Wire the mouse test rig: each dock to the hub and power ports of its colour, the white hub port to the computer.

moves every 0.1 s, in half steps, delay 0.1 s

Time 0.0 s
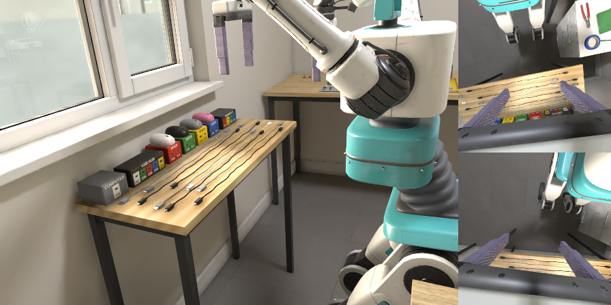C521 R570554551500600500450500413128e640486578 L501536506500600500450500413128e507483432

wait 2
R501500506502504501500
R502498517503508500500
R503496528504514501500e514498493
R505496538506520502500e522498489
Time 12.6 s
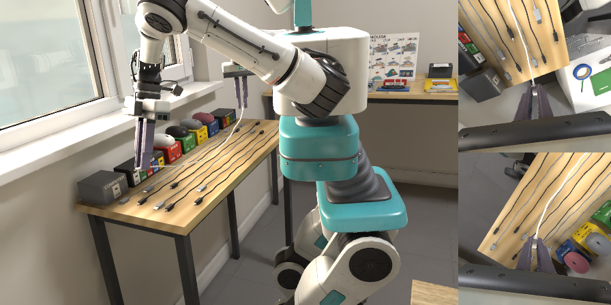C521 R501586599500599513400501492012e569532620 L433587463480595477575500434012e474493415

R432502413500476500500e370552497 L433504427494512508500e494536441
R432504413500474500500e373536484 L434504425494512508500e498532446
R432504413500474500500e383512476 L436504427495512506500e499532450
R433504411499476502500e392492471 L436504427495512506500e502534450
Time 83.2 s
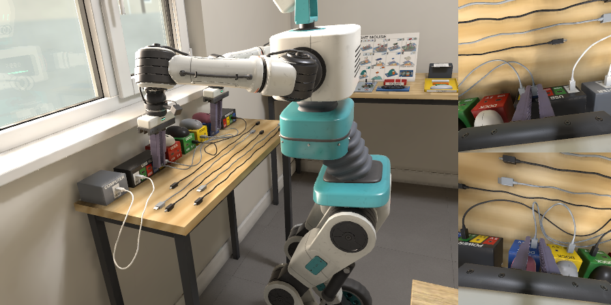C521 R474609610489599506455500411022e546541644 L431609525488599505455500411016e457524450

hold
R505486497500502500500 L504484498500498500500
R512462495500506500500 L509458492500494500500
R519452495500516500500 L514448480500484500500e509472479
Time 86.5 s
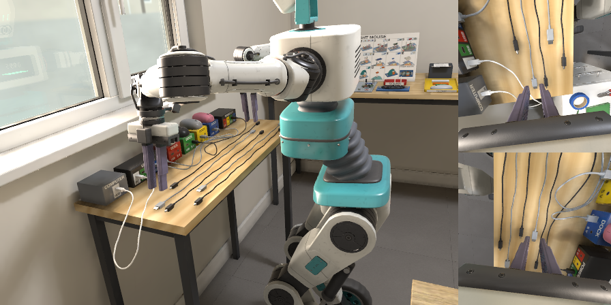C521 R512605613505599511410500543025e568538651 L442605470495599489589500455025e477523410

R500544500 L499544502
R501534498 L499534502
R500526500 L500528500
R500518500 L501518498
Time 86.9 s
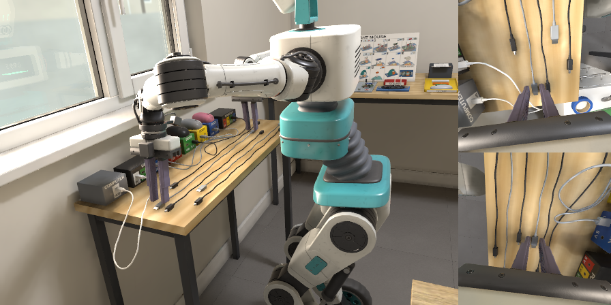C521 R512613613505599511410500544022e568542651 L441613470495599489590500456025e475526412

hold
L502502501
R500502500500500500478 L500500500500500500475
L500500500
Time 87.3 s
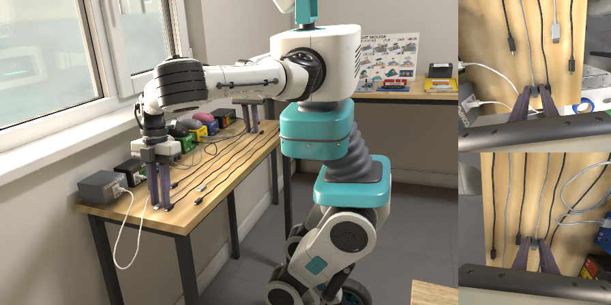C521 R512616613505599511410500544022e568543651 L442616470495599489590500456025e475527412

hold
hold
hold
hold
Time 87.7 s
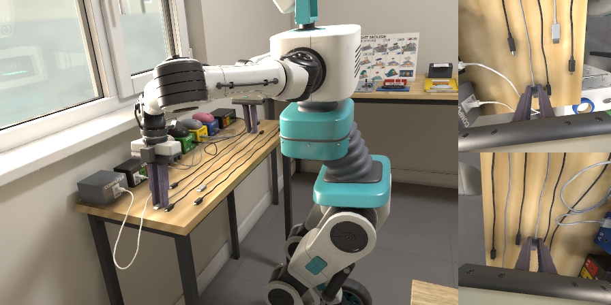C521 R512616613505599511410500544015e568543651 L442616470495599489590500456015e475527412

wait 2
R500472500500496500500 L499472502500506500500
R498444499500490500500 L499446502500514500500
R494436495500480500500 L499442504500526500500
R487444487501470498500 L500454510498534499500
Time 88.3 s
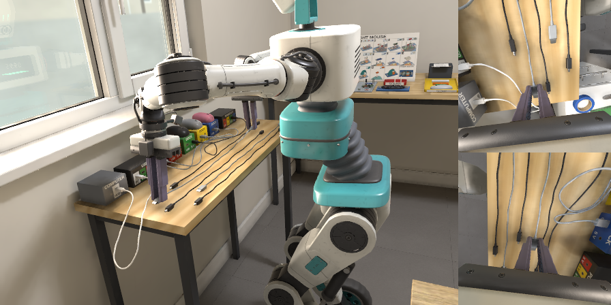C521 R511610613505599511409500541015e568541651 L441610470494599490588500452015e476526411

R476458475501466498500 L496462520498538499500
R465470466500466500500 L496468530500538500500
R461482460500468500500 L498478537500538500500
R460492457500468500500e442490486 L497486542500538500500
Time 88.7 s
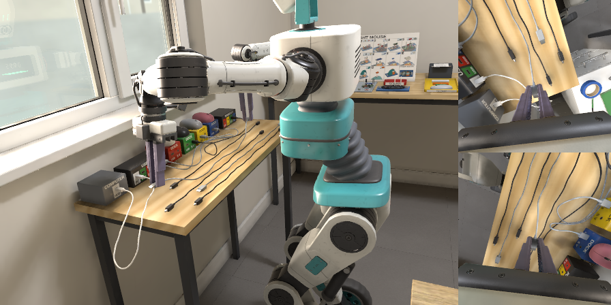C521 R507601608502599512402500518015e561538650 L441602474491599491571500430015e475523412

R457500457500466500500 L494492545500538500500
R457502457499466502500 L496496546501536498500
R459504456499468502500 L496500546501536498500
R459502456500468500500 L496500546502538501500
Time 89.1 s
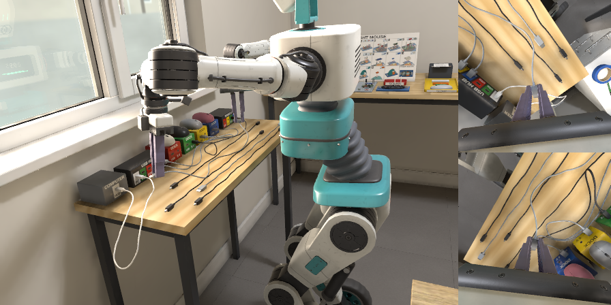C521 R498600598499599513400500493015e549537646 L440599483490599493549499413015e471521418

R459502456500466500500 L499502546502538501500e484490529
R459502456499466502500 L498502547500538500500
R459504456499468502500 L496502546500538500500
R457504457500468500500 L496502546502538501500
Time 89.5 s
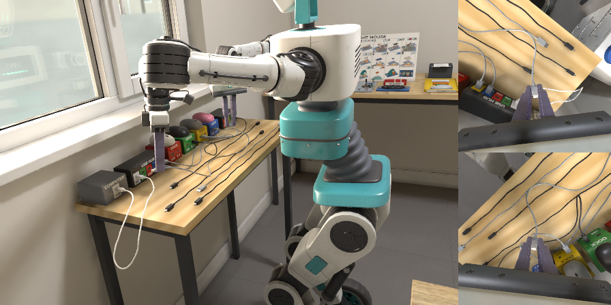C521 R490600590497599512404501471015e538537640 L439600492488599497525500403015e467519425

R459502456500466500500 L496504546502538501500
R459502456500466500500 L496504546500538500500
R459502456499468502500 L496506546500536500500
R459502456499468502500 L494510545501536498500
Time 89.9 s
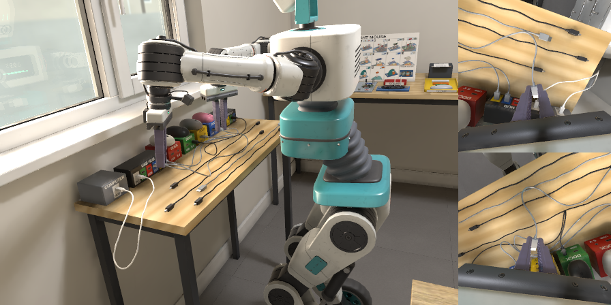C521 R480601579494599511416501445015e528537633 L438600504488599500492500400015e463519431

R459502456499468502500 L493516541503538500500e489502530
R459502456500468500500 L491524534502536501500
R459502456500466500500 L485532524500530500500
R459502456499466502500 L482536516500522500500
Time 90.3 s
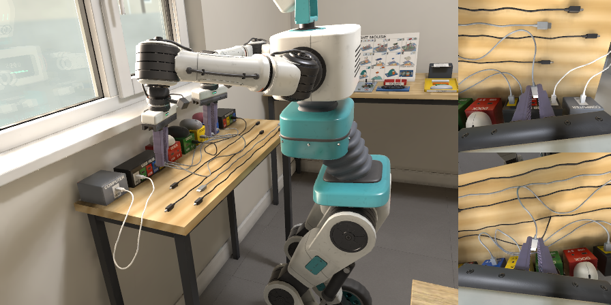C521 R471601569492599509432501427015e520537625 L437604512489599504465500406015e461520438

R459502456499468502500 L476524514502512501500
R462502458500470500500 L474512512
R478502474500480500500 L485504509
L495500503
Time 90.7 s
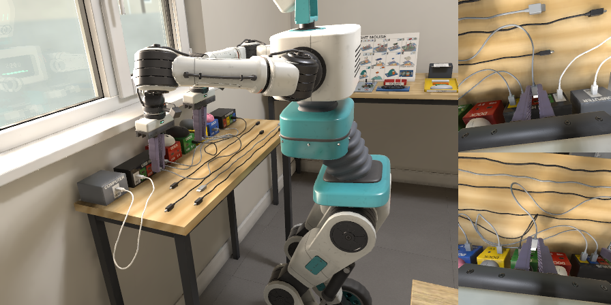C521 R462602560490599506452501412015e513537616 L432609516489599506455500411015e459524442

R500500500
hold
hold
L497500500498500499500
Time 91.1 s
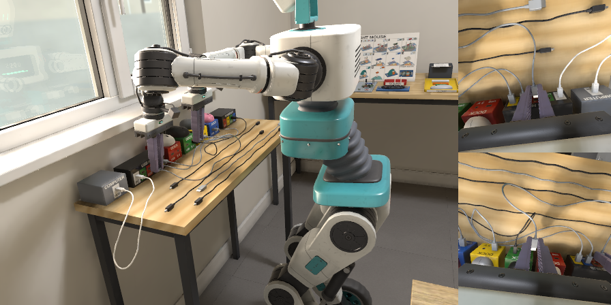C521 R461602558490599506455500411015e513538615 L431609516489599506456500410015e459524442

L495500503
L491500505
L491500505
L486500507500500503500
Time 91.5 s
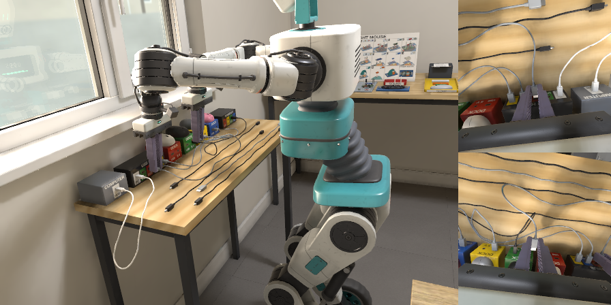C521 R461602558490599506455500411015e513538615 L430609517490599505456500410015e458524443

L482502509502500504500
L484502507502500504500
hold
hold
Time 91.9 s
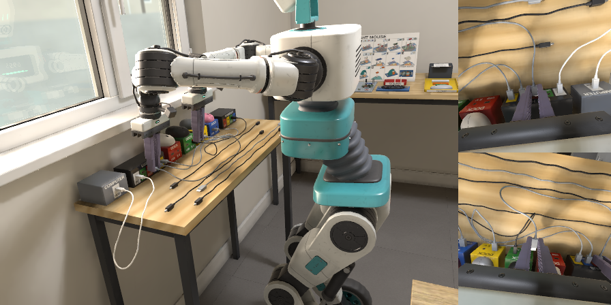C521 R461602558490599506455500411015e513538615 L428609518489599505455500410015e458524445

hold
hold
hold
L480502509503500505500
L470502514504500508500
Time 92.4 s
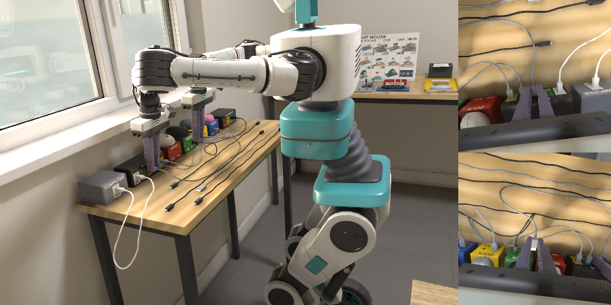C521 R461602558490599506455500411015e513538615 L428609518488599505455500410015e458524445

L467502515
R496502502500500500500 L470502514
L480502509503500505500
L489500504503500503500
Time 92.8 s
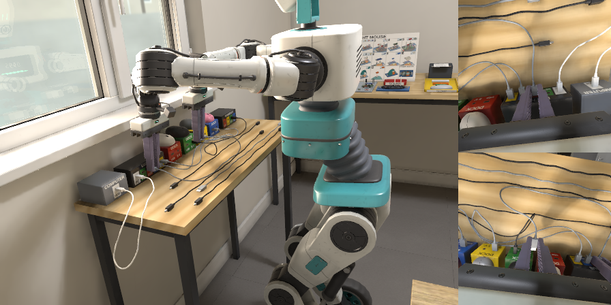C521 R462602558489599506455500411015e513537615 L428609518489599504455499411015e458525446

L496500502502500501500
R499502502 L501500498
L501500498e503490497
Le502490501
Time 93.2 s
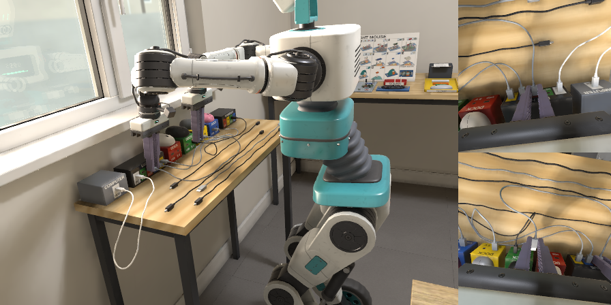C521 R461602559489599506455500411015e513537615 L428609518488599505455499411015e458525445

hold
hold
L501500498500500497510
L501500498498500499507
hold
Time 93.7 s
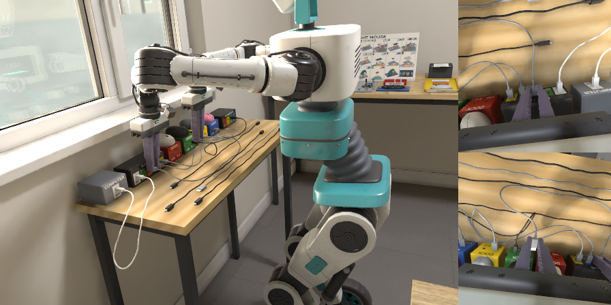C521 R461602559489599506455500411015e513538615 L428609518489599505455500411015e458523445

L501500498500500500500
L504486498
L511460493500498500500
R491498482 L515446476500492500500
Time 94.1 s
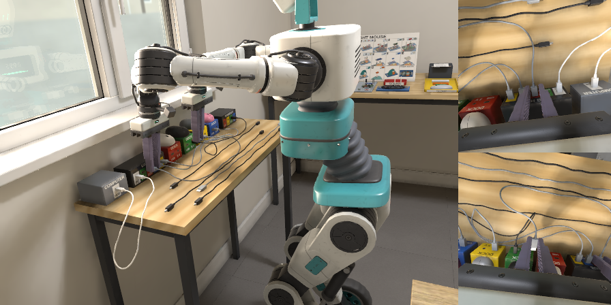C521 R461602558489599506455500411015e513538615 L428608517489599505455500411022e458523445

R475496451 L516450449500484500500
R460500429 L513466428500480500500
R454510424 L510480418500478500500
R456526446 L512490416498478499500
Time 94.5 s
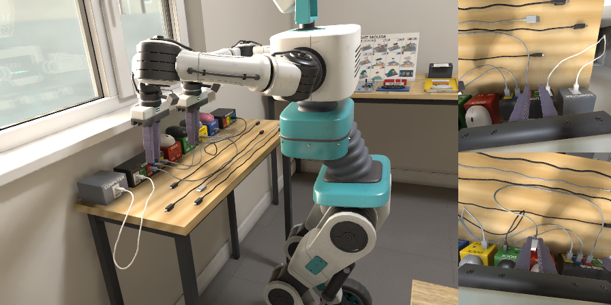C521 R456602550490599506455501411015e508537606 L432598508488599504464500407022e462519434

R465540479 L510494418498478499500e536502431
R471538504 L507496438498484499500
R474522512 L504498470498492499500
R480508512
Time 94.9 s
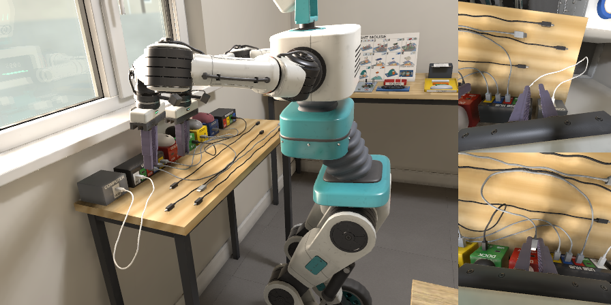C521 R449608543490599506455501411015e504540596 L433596492488599503478500402022e469520420

hold
hold
R500500500
hold
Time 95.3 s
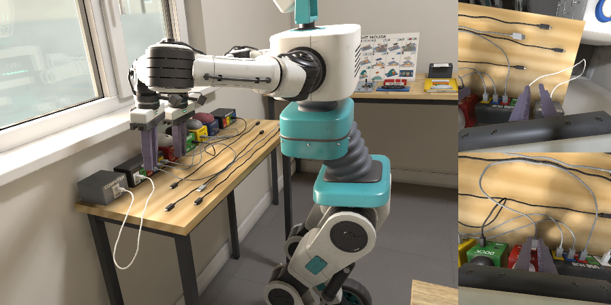C521 R446610545489599506455500411015e504541596 L434596490488599502480499402022e470520420

R497500500
R493498502
R492496504
R492496504499500502500
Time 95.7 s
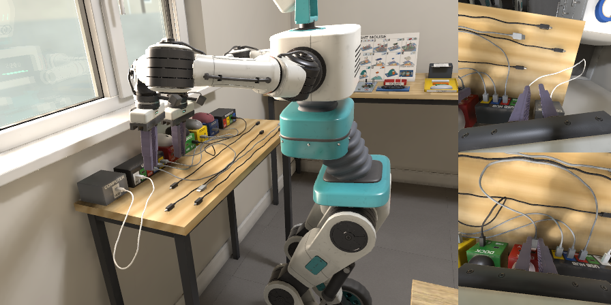C521 R446610545490599506455500411015e504541595 L434596490488599502480499402022e470520420

R489500507500500503500
R484500510
R482500509500500503500
R485500509502500504500
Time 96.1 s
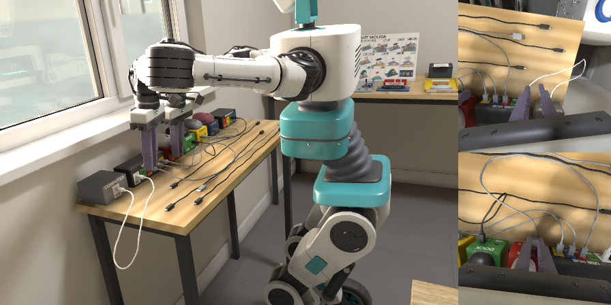C521 R444609546489599506455500411015e504541595 L434596490488599502480499402022e470520420

R486500507
hold
hold
R472500516504502508500
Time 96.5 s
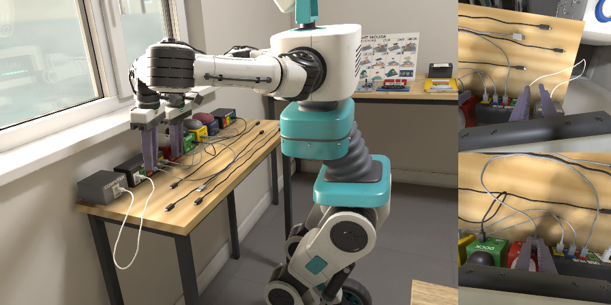C521 R443609546490599506456500410015e504541595 L434596490488599502480499402022e470520420

R459502521504502511500
R461502520504500511500
R468502517
R477500512502502507500
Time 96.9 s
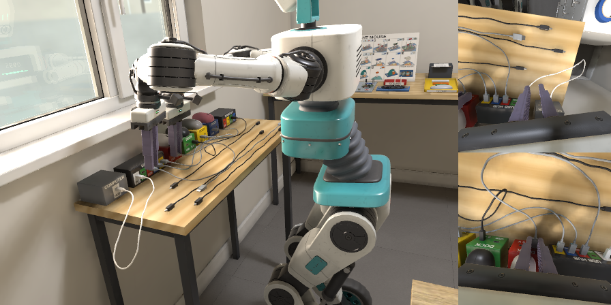C521 R442609546489599506456501410015e504541593 L434596490488599502480499402022e470520420

R488500505499502504500
R496500502499500504500
R501500498499500502500
R503500500
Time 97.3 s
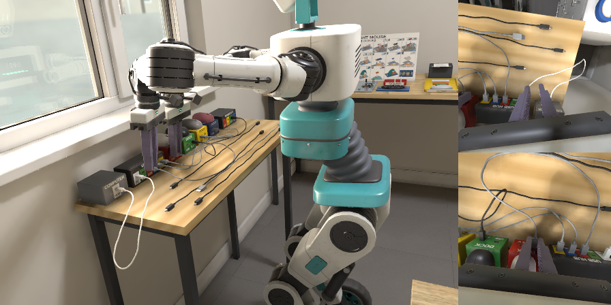C521 R442609546489599505456500410015e504541595 L434596490488599502480499402022e470520420

hold
L500500500
hold
R503500500500500500510
R504500498500500500507
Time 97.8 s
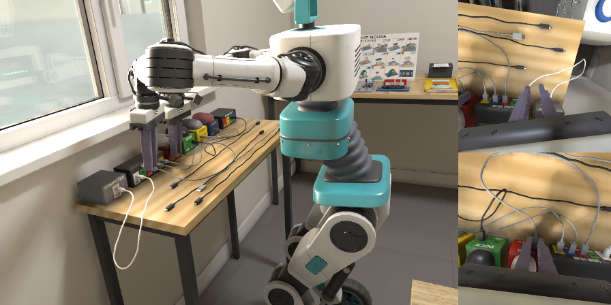C521 R442609546489599505456500410015e504541595 L434596490488599502480499402022e470520420

hold
hold
R502494501501502498500 L502500501500498500500
R512466505501506498500 L505500504500488500500
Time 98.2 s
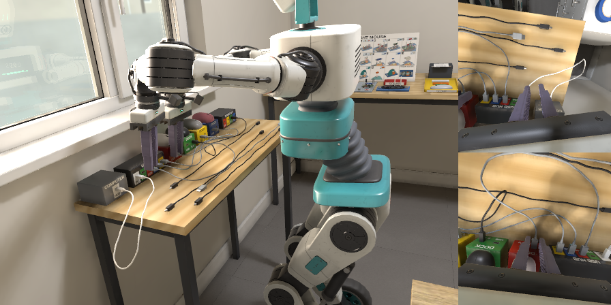C521 R443609546489599505455500410022e504541595 L434596490488599502480499402022e470520420

R526440509500512500500 L509500505500476500500
R545444534500522500500 L511500506500472500500
R559466561500532500500 L512500507500472500500
R563486578498536499500 L512500507500472500500
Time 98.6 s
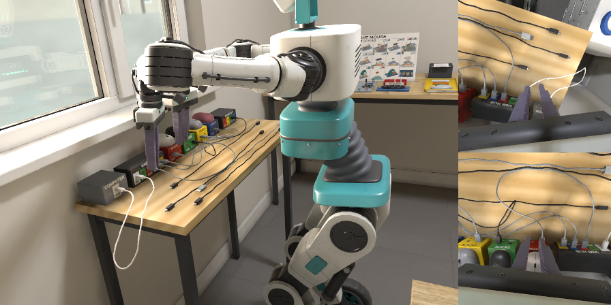C521 R450599551489599507445500417022e506536601 L436597491488599500497499400022e469520421

R565494582498538499500 L512500507500470500500
R565498582500538497500 L511500506500470500500
R564500583500538497500 L511502506501472498500e497490510
R562500582501538498500 L512504507501472498500
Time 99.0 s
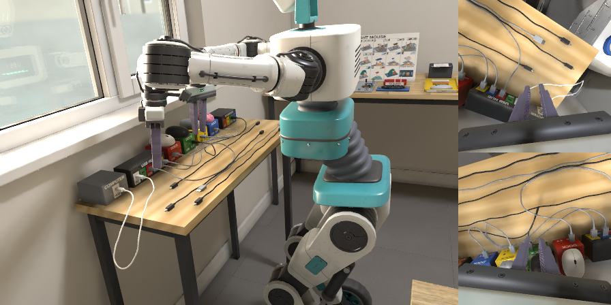C521 R462597567491599509426499433022e515535619 L438597493488599497516499401022e468519423

R565500582501538498500 L511504509500472500500
R563500580500538497500 L511504506500472500500
R563500580500538497500 L511506506500470500500
R563498580501536498500 L511506506500470500500
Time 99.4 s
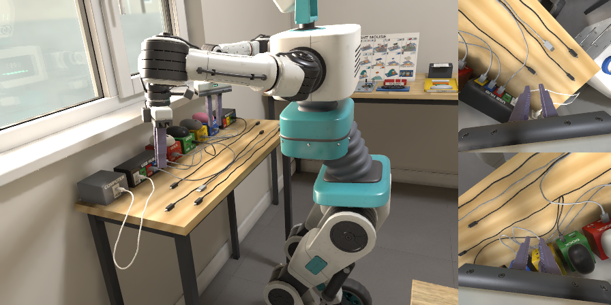C521 R475597585494599511410499457022e529535634 L440597494489599495537500407022e467518426

R563498580501536498500 L511508506500472500500
R562498582500538500500 L511508506500472500500
R562498582500538500500 L509508505500472500500
R563500580500536497500 L509508505502472501500
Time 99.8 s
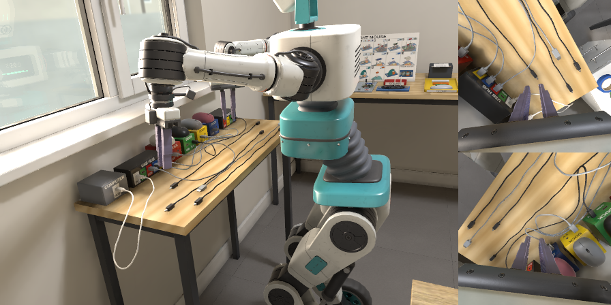C521 R491597605497599512401499487022e547536645 L443599496491599493559500419022e465518428

R563500580500536497500 L508508506502472501500
R562498579501538498500 L508510506500472500500e494494516
R562500579501538498500 L509510505500470500500
R562506579500536500500 L509510505500470500500
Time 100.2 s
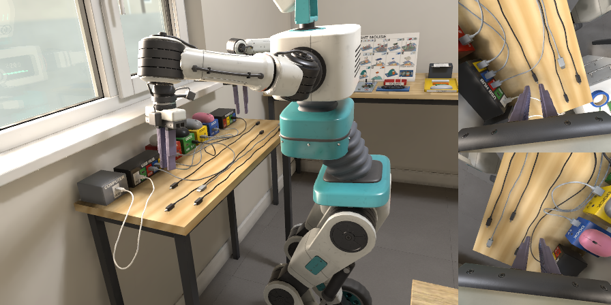C521 R504597622502599512401500515022e566536651 L445601497492599491575500434022e464518431

R562514576500536500500 L509510505500472500500
R555530568501536498500 L509510505500472500500
R545540555501530498500 L509508505500474500500
R524528530501518498500 L505506504500484500500
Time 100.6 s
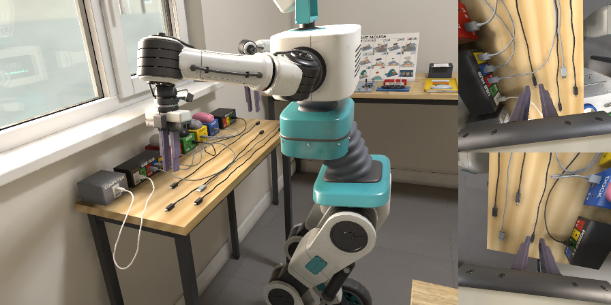C521 R517601638505599511409500541022e584537651 L447603498494599490588500452022e463518433

R507510511
hold
hold
R500524500502498501497
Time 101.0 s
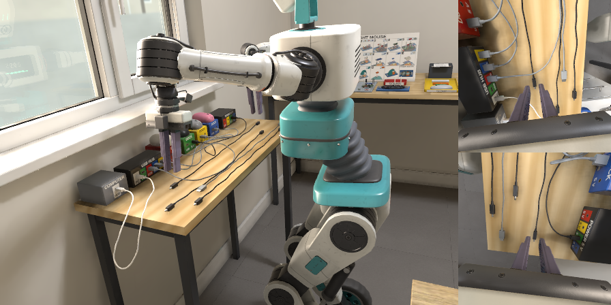C521 R519604641506599511411500546022e588538651 L447604498494599489590500456022e463518434

R498546499502498501497
R500548500
R499538502
R500530500
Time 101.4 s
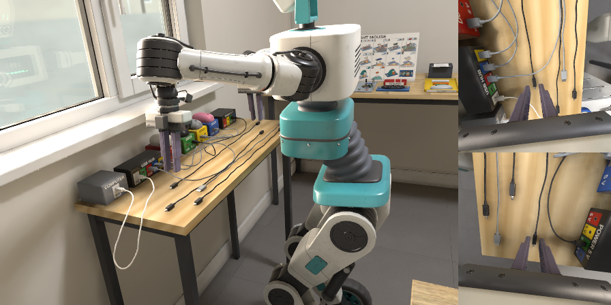C521 R519612641506599511411500545019e588539651 L447604498494599489590500456022e463518434

R498522499
R500512500
R500504500
hold
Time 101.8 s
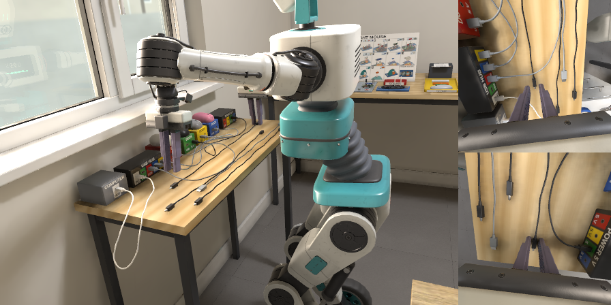C521 R519616641505599511411500545019e587540651 L447604498494599489590500456022e463518434

R500500500499498502481
hold
R500498500500500500500
hold
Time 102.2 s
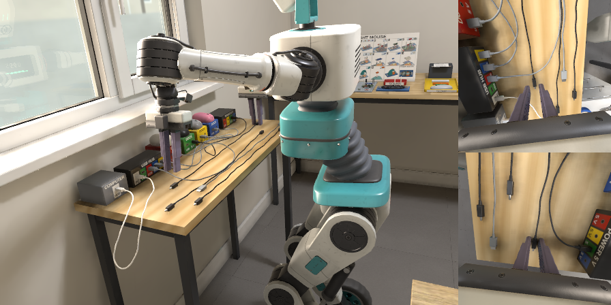C521 R519616641505599511410499544019e588540651 L447604498494599489590500456022e463518434

hold
hold
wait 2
R504470508 L507500514
R507442516 L516500528
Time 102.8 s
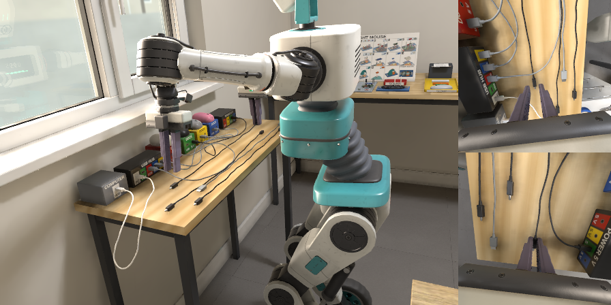C521 R519616641505599511410500545010e588540651 L447604498494599489590500456022e463518434

R514432524 L520498539
R517436532 L521500543e490488541
R523452542 L521500543
R526474550 L523500542
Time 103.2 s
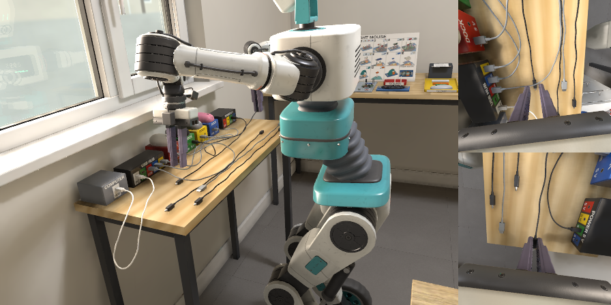C521 R521603646504599511410499545010e592538650 L451604506494599489590500456022e461517441

R524488546 L520500539
R519496536 L516500534500502500500
R510500519 L509500520
L503500505
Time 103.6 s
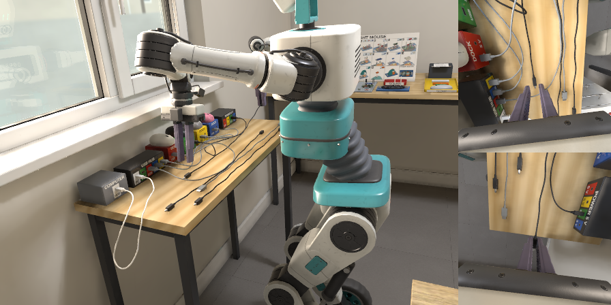C521 R526599656505599511411500545010e598537649 L455604515494599489589500455022e459516450

R500500500 L500500500501500498500
hold
hold
L503524503500500500497
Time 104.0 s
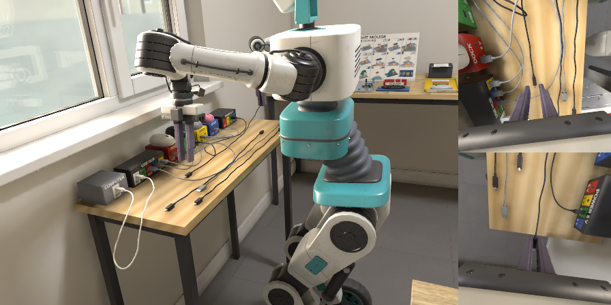C521 R526599656505599511410499545010e598537649 L455604515495599489589500455022e459516450

L505546507500502500497
L503550505
L500540503
R500500500 L502530501
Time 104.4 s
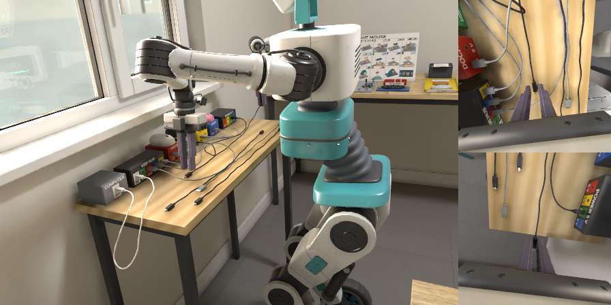C521 R526599656505599511410499545010e598537649 L456612516495599489589499455019e457520452

L500522500e498506509
L500512500
hold
hold
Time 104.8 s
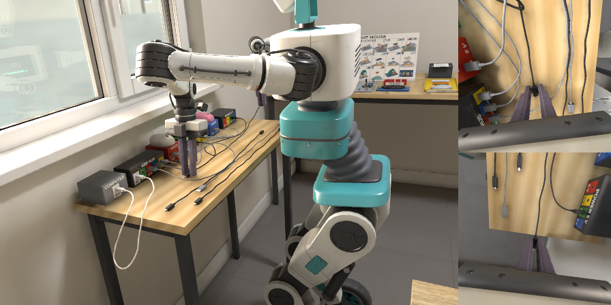C521 R526599656505599511411499545010e598537649 L456616516495599489589500454019e457522454

L498500499499500502481
hold
L500500500500500500500
hold
hold
